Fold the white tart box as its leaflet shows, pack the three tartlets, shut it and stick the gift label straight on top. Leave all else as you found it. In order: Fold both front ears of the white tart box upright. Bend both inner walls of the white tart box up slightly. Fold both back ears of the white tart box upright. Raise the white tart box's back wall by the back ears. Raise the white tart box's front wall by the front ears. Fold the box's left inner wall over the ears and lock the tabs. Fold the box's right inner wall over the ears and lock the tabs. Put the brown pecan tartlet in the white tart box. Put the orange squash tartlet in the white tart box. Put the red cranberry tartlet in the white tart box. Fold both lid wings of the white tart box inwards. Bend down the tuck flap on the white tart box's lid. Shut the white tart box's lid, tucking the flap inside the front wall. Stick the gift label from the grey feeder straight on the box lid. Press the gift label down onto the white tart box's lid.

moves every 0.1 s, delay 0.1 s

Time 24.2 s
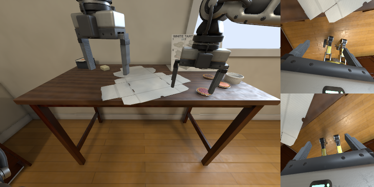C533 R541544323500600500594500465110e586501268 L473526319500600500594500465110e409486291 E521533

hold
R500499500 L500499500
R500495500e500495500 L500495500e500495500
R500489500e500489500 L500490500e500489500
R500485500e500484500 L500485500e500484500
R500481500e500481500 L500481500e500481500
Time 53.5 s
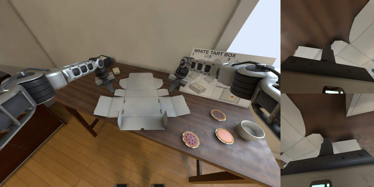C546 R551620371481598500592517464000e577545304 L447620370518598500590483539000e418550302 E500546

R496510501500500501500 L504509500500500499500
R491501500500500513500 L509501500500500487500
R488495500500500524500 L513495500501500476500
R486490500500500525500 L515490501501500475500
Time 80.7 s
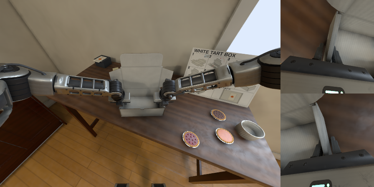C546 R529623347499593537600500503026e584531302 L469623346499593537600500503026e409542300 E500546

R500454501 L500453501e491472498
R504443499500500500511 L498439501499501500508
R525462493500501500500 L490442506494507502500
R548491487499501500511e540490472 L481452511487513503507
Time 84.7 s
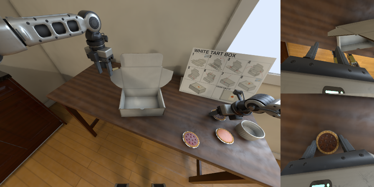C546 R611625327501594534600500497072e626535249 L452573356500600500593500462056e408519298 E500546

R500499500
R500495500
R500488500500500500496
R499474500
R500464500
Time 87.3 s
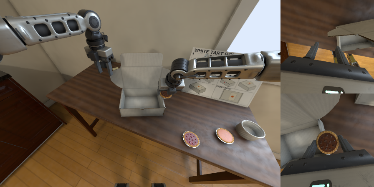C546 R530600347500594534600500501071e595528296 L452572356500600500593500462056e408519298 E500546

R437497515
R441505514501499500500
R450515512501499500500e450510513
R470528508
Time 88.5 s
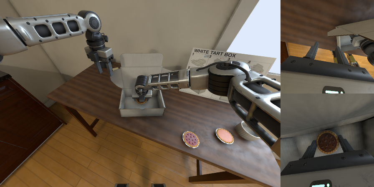C546 R499624354499594534600500503071e560544308 L452573356500600500593500462056e408519298 E500546

R500500500500500500513
hold
hold
hold
R500498500
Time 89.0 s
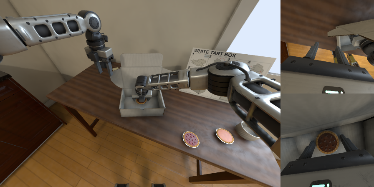C546 R499624354499594534600500503084e560544308 L452573356500600500593500462056e408519298 E500546

R500490500
R500479500
R500464500
R500457500
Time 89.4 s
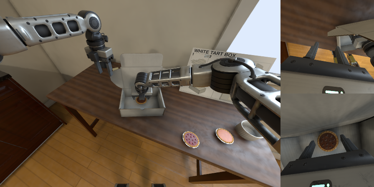C546 R499615354499594534600500503084e561539308 L452573356500600500593500462056e408519298 E500546

R500470500
hold
hold
hold
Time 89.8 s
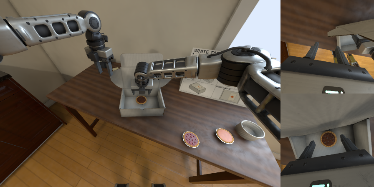C546 R499607354499594534600500503084e563534308 L452573356500600500593500462056e408519298 E500546

R502485499
R507471496500500500503
R526470486500499500500
R545479474
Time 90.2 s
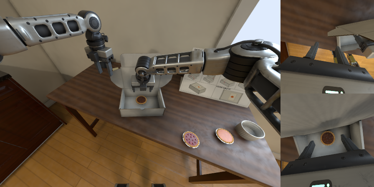C546 R504598352499594534600500504087e570529307 L452573356500600500593500462056e408519298 E500546

R557487469500499500500
R559492467500498500500
R559495466
R560495466499499499504
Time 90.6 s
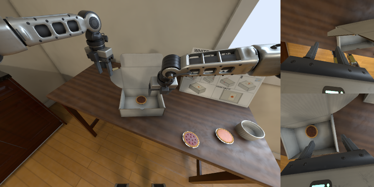C546 R528594338497594535600500506087e595525295 L452573356500600500593500462056e408519298 E500546

R560497466499499499500e555496451
R560500466499498500500
R559507466499498500500
R558514467499498499504
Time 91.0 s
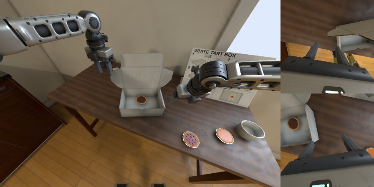C546 R550593326497594535600501508091e613525279 L452573356500600500593500462056e408519299 E500546

R557520467
R557522468500499500500
R557522468500499500500
R556521468500499500503
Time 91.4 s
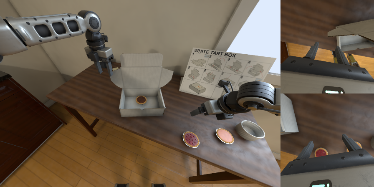C546 R578602310496594534599501511095e627534239 L452573356500600500593500462056e408519299 E500546

R551520470500499499500e496511436
R546518474500499499500e493507447
R536513480e492504463
R526510485499499500500e494502476
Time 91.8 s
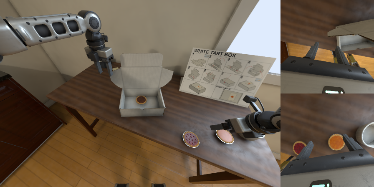C546 R597610299496594534599500512098e625537216 L452572356500600500593500462056e408519299 E500546

R513505492 L500500500
R504502498
hold
hold
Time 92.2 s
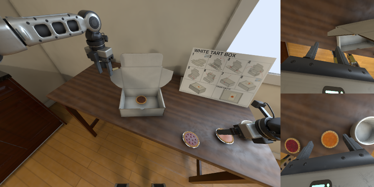C546 R601611297495594534599501513098e625537213 L452572356500600500593500462056e408519298 E500546

R503515500e503493509
R504529500e505490517
R503531500e506490520
R501524501e504494518
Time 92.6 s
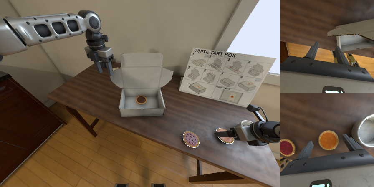C546 R602620297495594534599500513098e626534219 L452572356500600500593500462056e408519298 E500546

R499515500e503497512
R500507500500500500494e502498506
R500502500
hold
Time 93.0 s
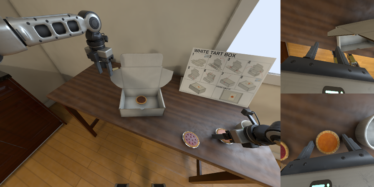C546 R602625297495594533599500513092e627533223 L452573356500600500593500462056e408519299 E500546

hold
R500500500500500500476
hold
hold
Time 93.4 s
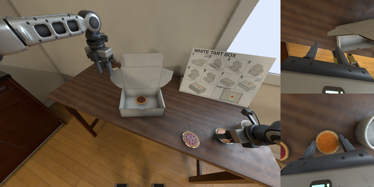C546 R602625297495594533599500513074e627533223 L452572356500600500593500462056e408519298 E500546

hold
R500499500500500500493
R500495500
R500488500
R500474500
R500464500
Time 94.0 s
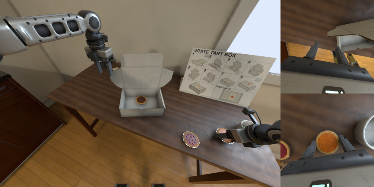C546 R602622297495594533599500513074e627533221 L452572356500600500593500462056e408519298 E500546

R499474500
R500491500
hold
hold
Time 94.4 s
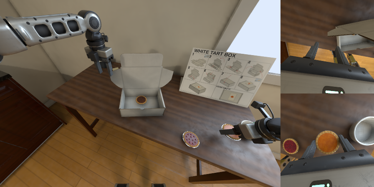C546 R602612297495594534599500513074e626532216 L452572356500600500593500462056e408519299 E500546

R491489504
R480478509
R464478518500501500500
R450485525500502500500
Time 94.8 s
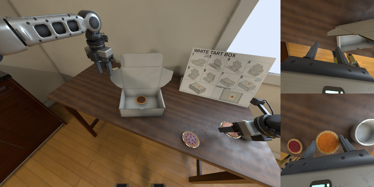C546 R596606300495594533599500513074e627532221 L452572356500600500593500462056e408519299 E500546

R443491529
R442494529501502500500
R442495528e490503576
R441496528500502500500
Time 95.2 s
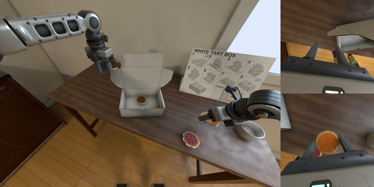C546 R575603310497594534599500510074e627534242 L452572356500600500593500462056e408519298 E500546

R442495529500502500500
R441496528500502501500
R441495527500502501500
R441495528
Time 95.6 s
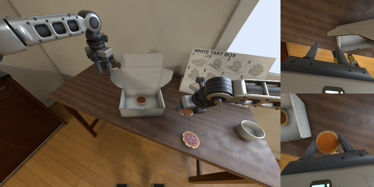C546 R547601324498594534600500507074e611535281 L452572356500600500593500462056e408519298 E500546

R441495528500502500500e450498550
R442497528
R447504526501501500500
R455514521501501501500
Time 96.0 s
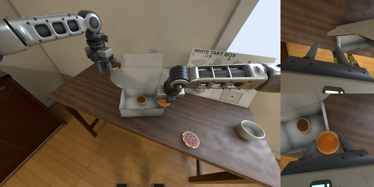C546 R522600336499594534600499504074e589536300 L452572356500600500593500462056e408519298 E500546

R473528512
R491538504
R500541500
R502538500
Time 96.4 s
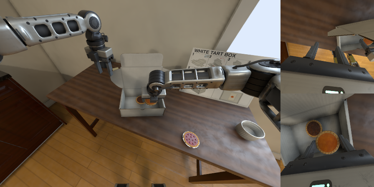C546 R512610340499594534600500503074e581542303 L452572356500600500593500462056e408519298 E500546

R501528500
R500518500
R500509499
R501504500
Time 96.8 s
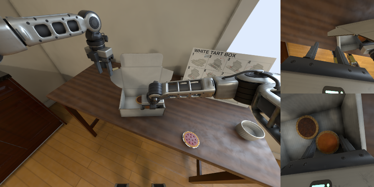C546 R512623340499594534600500503074e579549302 L452572356500600500593500462056e408519298 E500546

R501501500
R501500500500500500510
R500500499
hold
